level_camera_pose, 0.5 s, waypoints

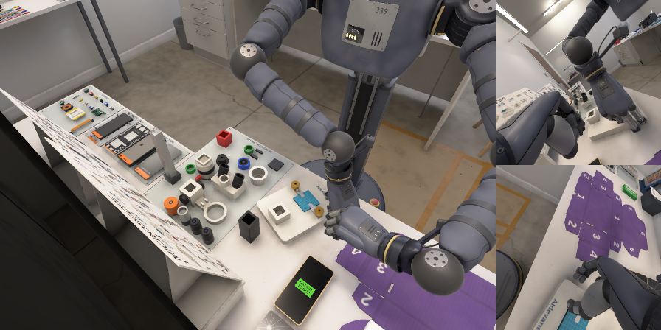R 205 707 454, -18 93 31, 48 37 -80, 40, tips 15 19 124, 24 74 126, 6 74 125, -9 40 66, -21 39 60. L 169 607 336, -33 87 38, 57 50 -65, 0, tips 21 -44 80, 18 -47 124, 6 -44 74, -10 -40 66, -22 -39 60. Base. Camera 754, -4 75 66, 100 5 0
R551677363482593531548537420040t500500500i500500500m500500500r500500500l500500500 L542652334467587538557550435000t500500500i500500500m500500500r500500500l500500500 B500500500

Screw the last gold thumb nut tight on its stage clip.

R550682368480593531551537422039 Lt501499501i500499501l500500501
